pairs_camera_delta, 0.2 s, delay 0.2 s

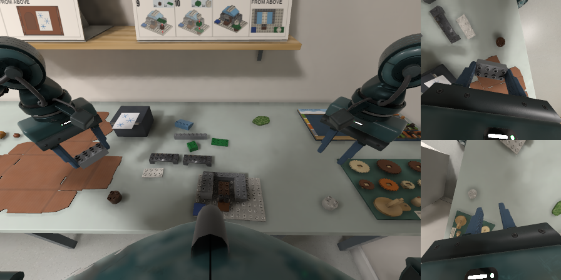R 290 31 385, 1 69 72, -63 -55 54, 35. L -290 31 391, 0 70 72, -62 56 -55, 62. Base. Head 0 46. Camera 454, 0 -70 -72

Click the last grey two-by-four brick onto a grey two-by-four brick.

R: position x=+0 y=+0 z=+0 | L: position x=+70 y=+4 z=-2 rotation rx=+0.0 ry=-5.4 rz=-5.9 grip=-10 | base forward=+0 left=+0 turn_left=+0.0
